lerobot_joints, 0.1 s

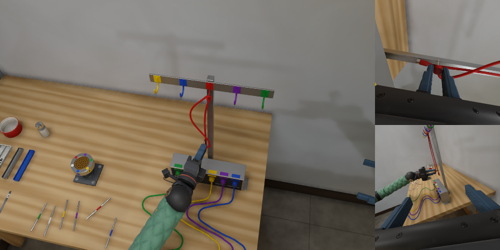R joints 44 41 -24 131 -99 50 2, 657 -74 1092, 39 91 -13, 92 -40 -4, 110. L joints 28 67 -22 117 41 -23 -61, 821 408 985, 92 -38 -7, 3 -9 100, 19. Torso joints 509. Camera 207 385 2044, 56 6 -82, 3 -100 -6
{"right_j1.pos": 44.4, "right_j2.pos": 41.1, "right_j3.pos": -24.3, "right_j4.pos": 130.9, "right_j5.pos": -98.9, "right_j6.pos": 50.4, "right_j7.pos": 2.0, "right_grip.pos": 100, "left_j1.pos": 28.3, "left_j2.pos": 66.9, "left_j3.pos": -22.3, "left_j4.pos": 117.4, "left_j5.pos": 40.7, "left_j6.pos": -23.4, "left_j7.pos": -61.4, "left_grip.pos": 17, "t1.pos": 508.7}

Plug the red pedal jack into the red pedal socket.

{"right_j1.pos": 44.3, "right_j2.pos": 41.1, "right_j3.pos": -24.3, "right_j4.pos": 130.9, "right_j5.pos": -98.9, "right_j6.pos": 50.4, "right_j7.pos": 1.9, "right_grip.pos": 100, "left_j1.pos": 36.9, "left_j2.pos": 73.2, "left_j3.pos": -27.9, "left_j4.pos": 118.6, "left_j5.pos": 51.0, "left_j6.pos": -26.5, "left_j7.pos": -71.5, "left_grip.pos": 0, "t1.pos": 509.6}
